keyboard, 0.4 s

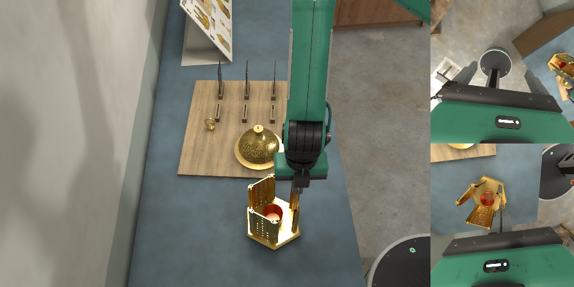R 110 841 479, 0 100 0, 100 0 -3, 2. L 302 626 89, 0 100 0, -65 0 76, 110. Base. Camera 1026, -8 80 59, 99 10 0

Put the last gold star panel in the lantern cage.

R> f44 w1 x2
